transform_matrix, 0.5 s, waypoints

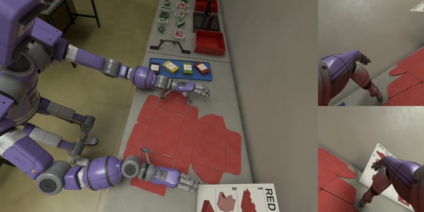R 801 -267 834, 70 -11 -71, 70 -11 70, 96, tips 15 -12 123, 21 106 124, 4 106 125, -13 107 122. L 862 166 839, 79 -12 -60, -59 9 -80, 96, tips 15 11 123, 21 -106 124, 4 -106 125, -13 -107 122. Base. Camera 674 -378 1528, -2 55 -83, 99 13 6
right matrix: 0.154 0.701 0.696 0.801 0.988 -0.112 -0.107 -0.267 0.003 0.705 -0.710 0.834; gripper: 0.096; thumb: 0.015 -0.012 0.123; index: 0.021 0.106 0.124; middle: 0.004 0.106 0.125; ring: -0.013 0.107 0.122
left matrix: -0.154 -0.594 0.790 0.862 -0.988 0.092 -0.124 0.166 0.001 -0.799 -0.601 0.839; gripper: 0.096; thumb: 0.015 0.011 0.123; index: 0.021 -0.106 0.124; middle: 0.004 -0.106 0.125; ring: -0.013 -0.107 0.122
base: 0.000 0.000 0.000

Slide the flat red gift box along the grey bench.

right matrix: 0.141 0.702 0.698 0.778 0.990 -0.096 -0.104 -0.252 -0.006 0.705 -0.709 0.835
left matrix: -0.138 -0.596 0.791 0.829 -0.990 0.082 -0.111 0.164 0.001 -0.799 -0.601 0.840; thumb: 0.015 0.012 0.123
